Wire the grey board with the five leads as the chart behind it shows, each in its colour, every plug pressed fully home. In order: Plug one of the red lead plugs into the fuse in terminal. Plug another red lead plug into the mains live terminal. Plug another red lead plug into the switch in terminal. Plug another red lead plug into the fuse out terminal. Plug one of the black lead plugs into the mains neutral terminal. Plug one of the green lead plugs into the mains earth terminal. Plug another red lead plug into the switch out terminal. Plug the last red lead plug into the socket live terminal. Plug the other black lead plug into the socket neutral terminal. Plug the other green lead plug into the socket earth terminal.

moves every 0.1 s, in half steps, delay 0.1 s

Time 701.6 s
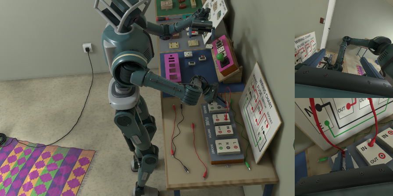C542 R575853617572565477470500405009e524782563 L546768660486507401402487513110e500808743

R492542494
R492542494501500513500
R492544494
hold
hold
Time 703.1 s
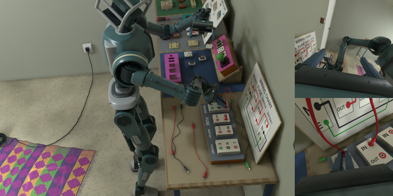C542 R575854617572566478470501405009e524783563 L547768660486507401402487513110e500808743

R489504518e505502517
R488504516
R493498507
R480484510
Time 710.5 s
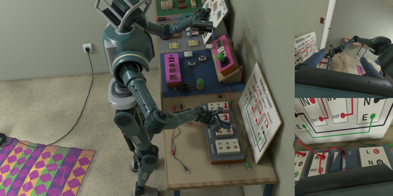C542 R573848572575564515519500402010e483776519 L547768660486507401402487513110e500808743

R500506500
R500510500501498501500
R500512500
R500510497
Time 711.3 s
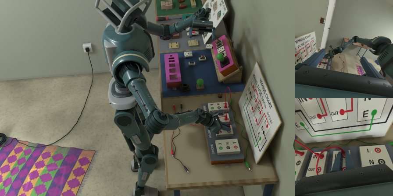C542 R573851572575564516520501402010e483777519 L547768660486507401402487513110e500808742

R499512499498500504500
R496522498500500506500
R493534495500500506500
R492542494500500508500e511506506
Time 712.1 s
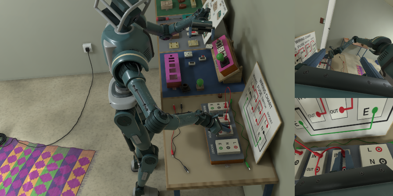C542 R573853572575564517521502402010e484778520 L546768661486507401402487513110e500808743

hold
hold
R493530495497502508500
R496514498497500506500
R500506500498500504500
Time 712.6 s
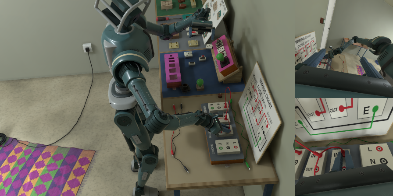C542 R573854572575564517520502402010e484778520 L547768661486507401402487513110e500808743

R501500501499500501500
R501498501
hold
R501498501500500500500
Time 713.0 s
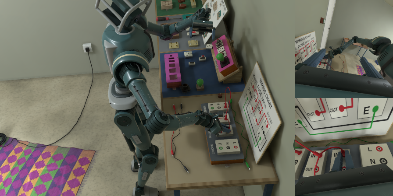C542 R573854572574565516520501402010e484778520 L547768660486507401402487513110e500808742

hold
hold
R496500514500500500511
R492502524
R492504521
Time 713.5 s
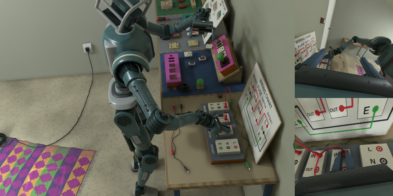C542 R572854573574565516520501402016e484778520 L547768660486507401402487513110e500808742

R489500515
R474486510
R456466508
R446440511503498503500
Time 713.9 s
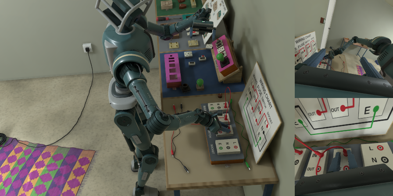C542 R571853573575565515519500402022e483778520 L548768660486507401402487513110e500808742

R449428506505502509500
R451444515514506525500
R451462523522510539500e488462492
R449476533526512549500
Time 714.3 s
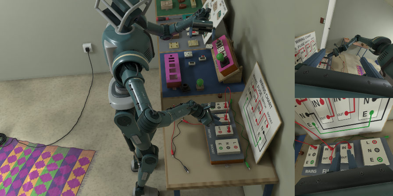C542 R559839576569571518518507402021e475770515 L547768660486507401402487513110e500808743

R447488537526514555500
R447498543525516558500
R448506544523518558500
R450514546518518559500
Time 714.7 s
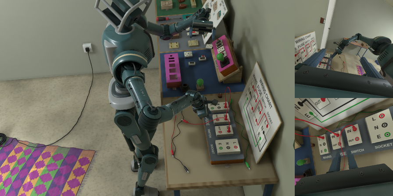C542 R547836583538589526500528404021e477766515 L547768660486507401402487513110e500808742

R451520544515518559500
R451526544514520560500
R451530544512520562500
R454536542510520559500e555516531
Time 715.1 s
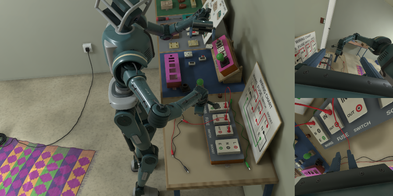C542 R536840593500594534472532410021e487768520 L547768660486507401402487513110e500808742

R457540539507518558500e552524534
R459544535504516561500e553536541
R459552532501516561500
R469548523500512548500
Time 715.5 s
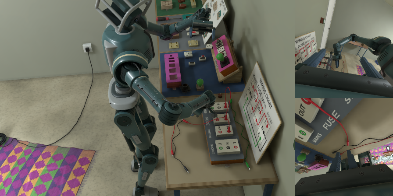C542 R526849601462583540448516416021e499774528 L547768660486507401402487513110e500808743

R480540513500508533500
R488526505499504517500
R496512501
hold
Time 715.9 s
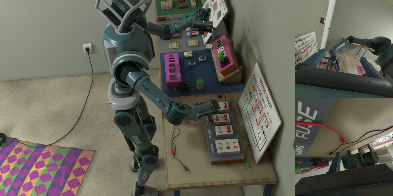C542 R521857604443571542440500420021e505782534 L547768660486507401402487513110e500808743

R500500500
hold
R491518502
R478542506501502501500
R478548506
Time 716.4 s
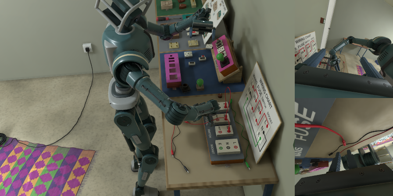C542 R520859605443571542440500420021e505782535 L547768660486507401402487513110e500808742

R487538504
R494528503
R494520500
R497510500
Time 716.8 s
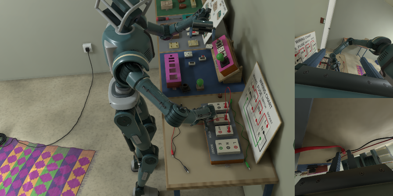C542 R517867606443570543439500421021e504787536 L547768660486507401402487513110e500808742

R497506500
hold
hold
R497504500500500500479
R497502500
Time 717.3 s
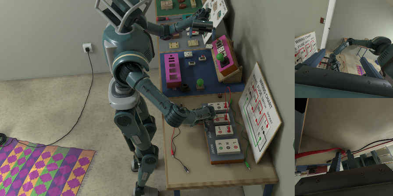C542 R516868606443570544439501421021e504788536 L547768660486507401402487513110e500808742

hold
hold
R499502499
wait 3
R503480497497500497500
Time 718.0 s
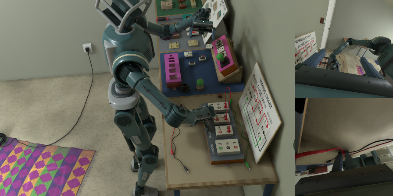C542 R516868606443570544439501421010e504788536 L547768660486507401402487513110e500808742

R510456496493500493500
R530440494484498474500e500446479
R549436488473498455500e501430477
R559442485467498449500
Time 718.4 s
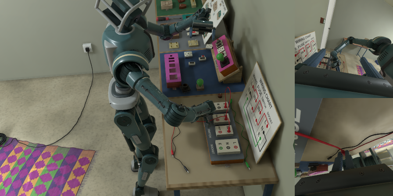C542 R519861605451578539440502420010e503781533 L547768660486507401402487513110e500808742

R563450481464496449500
R570458480464496449500
R570464480464496449500
R570470480463496447500
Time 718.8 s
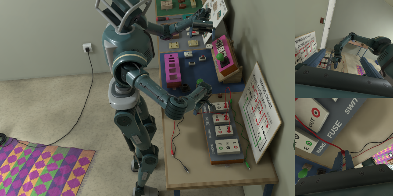C542 R533849601487598515443505418010e505769531 L547768660486507401402487513110e500808742

R570476480463496447500
R568484479463494450500
R566488481462494448500e534496534
R559500482462496448500e537510544
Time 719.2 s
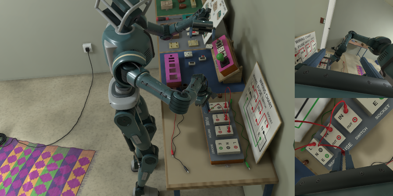C542 R549844597527596489448505415010e510765536 L547768660486507401402487513110e500808742

R550512484463498450500e536524546
R532522490471498462500
R517526495481498476500
R506518497491498490500
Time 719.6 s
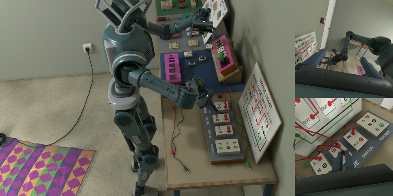C542 R560846594558575468451501413010e517770545 L547768660486507401402487513110e500808742

hold
R500500500500500500500
hold
R500502500
R497508497501498501500
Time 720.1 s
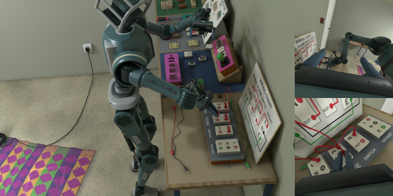C542 R560848594562571466452500412010e518772547 L547768660486507401402487513110e500808742

R497512494503496503500
R499512496
R499512499501500501500
R499512501
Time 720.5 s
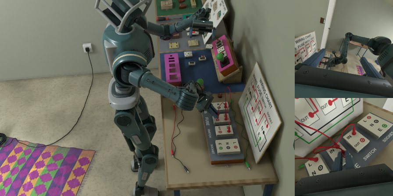C542 R560851593561572468453500412010e518773546 L547768660486507401402487513110e500808742

R500510500
hold
hold
R499506499500500503500
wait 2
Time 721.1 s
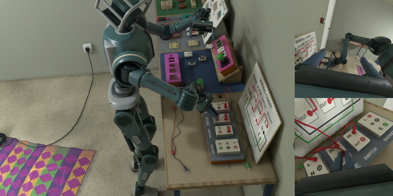C542 R560852593561572467453500412010e518774546 L547768660486507401402487513110e500808742

R496514498501500504500
R494526497
R493530495501500507500
R490532495501500510500e501506504
R490536495e503506506
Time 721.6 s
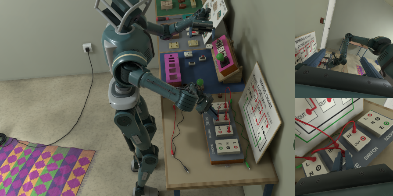C542 R560853593562572468453500412010e517775547 L547768660486507401402487513110e500808742

R490534495501500510500
hold
hold
hold
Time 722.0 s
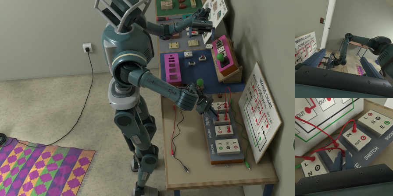C542 R560854593562572467453500412010e518775548 L547768660486507401402487513110e500808742

R493520495502500509500
R496510498501500504500
R499504499501500501500
R500500500
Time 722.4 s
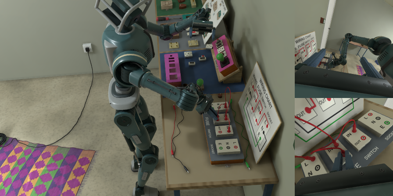C542 R560854593562572467453500412010e518775547 L547768660486507401402487513110e500808742

R500498500
hold
hold
R494502508501500499511
R489504515
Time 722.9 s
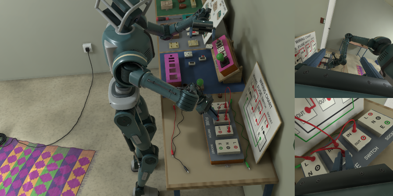C542 R560854593561572468453500412010e518775547 L547768660486507401402487513110e500808742

R489504512500500500500
R493498507
R482482510
R469464520e507484505
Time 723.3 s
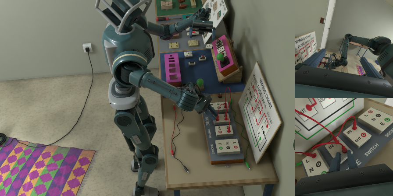C542 R558855595562572468453501412021e518776548 L547768660486507401402487513110e500808742

R456438526e508472503
R453420529503502500500e506470500
R459438526517508504500
R468468524534512507500
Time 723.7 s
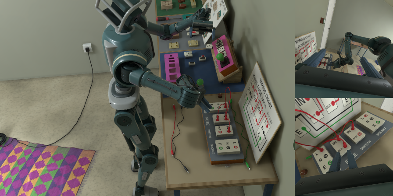C542 R549842600562572468453502412021e520771549 L547768660486507401402487513110e500808742

R467490527548516511500
R464502532552520513500e467508457
R463510536553522514500e468510464
R461516541553522517500
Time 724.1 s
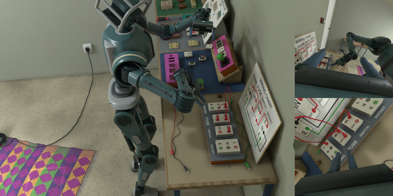C542 R541837606552584487442524422021e514771541 L547768660486507401402487513110e500808742

R461520541550522520500
R461524541550522522500
R461526541548524524500
R461528541548524524500e466522477
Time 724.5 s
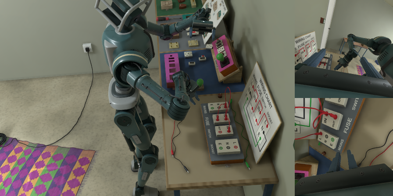C542 R532841615538592514425539447021e506776534 L547768660486507401402487513110e500808742

R463530539547524528500
R463530539547522531500
R463530539545522532500
R466532536541522533500
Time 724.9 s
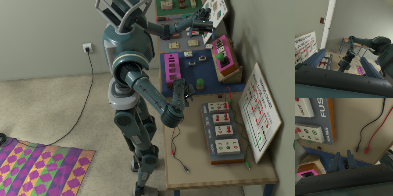C542 R523847625522588541409534477021e499781529 L547768660486507401402487513110e500808742

R469534534541520536500e469534493
R472532528539518537500
R481528520531514528500
R491520514519510518500
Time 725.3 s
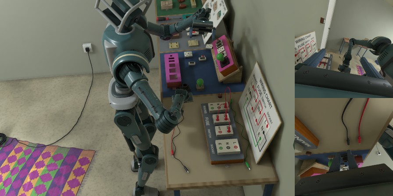C542 R516854632506576564400509499021e493788528 L547768660486507401402487513110e500808743

R495510507508504509500
R499504501503500503500
hold
hold
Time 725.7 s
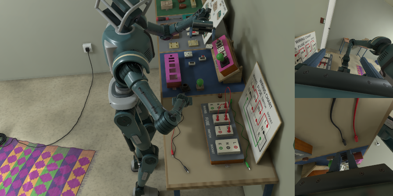C542 R515857634503571571400500504021e492789528 L547768660486507401402487513110e500808743

R494524511503492500500
R489546521504486502500
R489546518
R494534511
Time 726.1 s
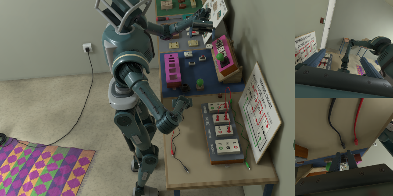C542 R514861635500570572400500500021e495792531 L547768660486507401402487513110e500808742

R496524504
R497516503e507502507
R499508501e507498505
Re503502503
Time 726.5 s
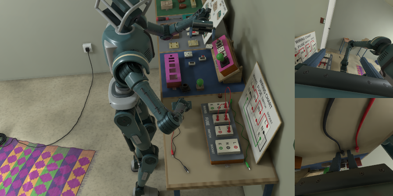C542 R513868638498569572400499498021e496794533 L547768660486507401402487513110e500808742

hold
hold
R501504501500498500479
hold
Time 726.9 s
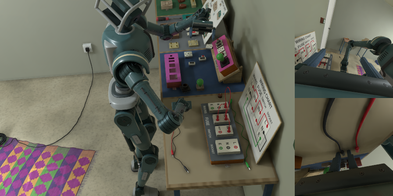C542 R513868638498569572400500498021e496794533 L547768660486507401402487513110e500808742

R501502501499500501500
R501502501
hold
hold
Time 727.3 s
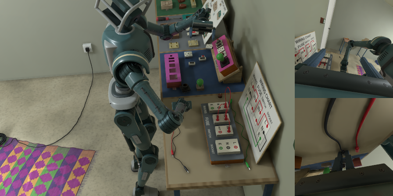C542 R513868638497569572400499497010e496794533 L547768660486507401402487513110e500808742

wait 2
R504478499499500499500
R513454496495498494500
R529434490478490479500
R545424484465484464500
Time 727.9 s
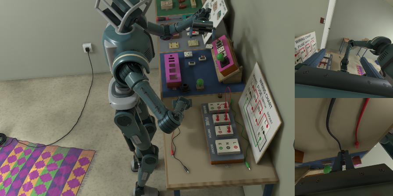C542 R514863637499571571400501497010e496792532 L547768660486507401402487513110e500808742

R562426476457482458500
R568436474454480458500
R571446474454478461500e555454531
R572454473451476464500
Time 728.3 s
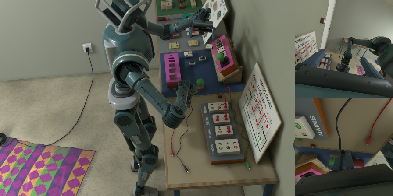C542 R526847632515587547407528478010e503784534 L547768660486507401402487513110e500808742

R572462470448476466500
R572468470448476469500
R572476470446476473500
R571486471445476475500e545466556
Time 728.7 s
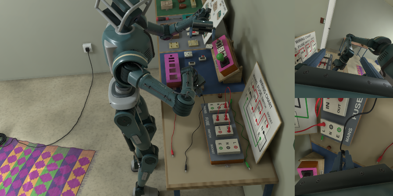C542 R543839626534592517423538449010e514775543 L547768660486507401402487513110e500808742

R568496471443478476500e542470559
R564506472443478479500e537484561
R556522476441480483500e535498571
R548536481443482484500e532508577
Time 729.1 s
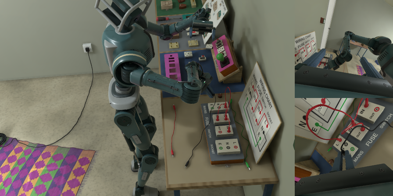C542 R558838620552584486441523422010e524769555 L547768660486507401402487513110e500808742

R529544487457486488500
R512544495475492493500
R503528497
R499510499497500500500
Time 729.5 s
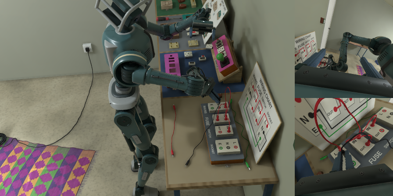C542 R566847617562571466451501413010e528773569 L547768660486507401402487513110e500808742

hold
hold
R499508499503498503500
R497514497504496504500
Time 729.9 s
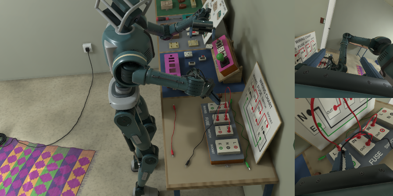C542 R565848617562570465451500413010e528773569 L547768660486507401402487513110e500808742

R497514497
R497510500
R500510500499500501500
R500510500
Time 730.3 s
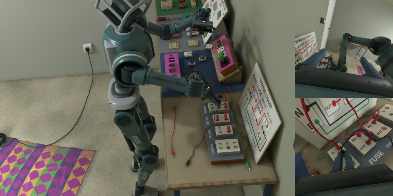C542 R565851617561572467453500412010e528775568 L547768660486507401402487513110e500808742

hold
R497506500
hold
hold
R496516498501500504500
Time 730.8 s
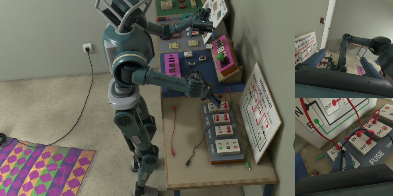C542 R565852616562571467453500412010e528775569 L547768660486507401402487513110e500808742

R496526498501498507500e499506501
R494534497502498509500e499508501
R493536495502500509500
R493538495501500510500
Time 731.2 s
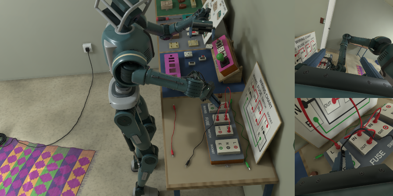C542 R565853616561572467453500412010e528775569 L547768660486507401402487513110e500808742

R492542494
hold
R492540494504500513500
hold
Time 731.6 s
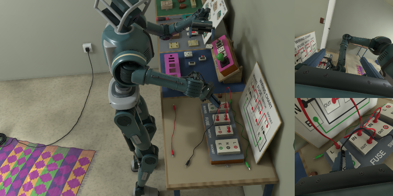C542 R565854617562571467453499412010e528776570 L546768660486507401402487513110e500808742

hold
R492538494
R490538495
R490540495
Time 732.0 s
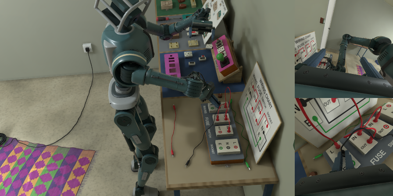C542 R565854617561572467453499412010e528776569 L547768660486507401402487513110e500808742

hold
R489538494504500513500
hold
hold
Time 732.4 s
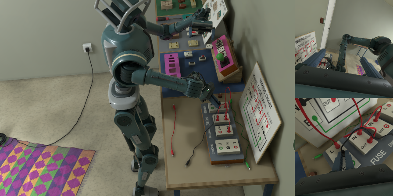C542 R565854617561572467453499412010e528777570 L547768660486507401402487513110e500808742

R494524497502500509500
R496510498503500503500
R499504499501500501500
R500500500501500501500
R500498500
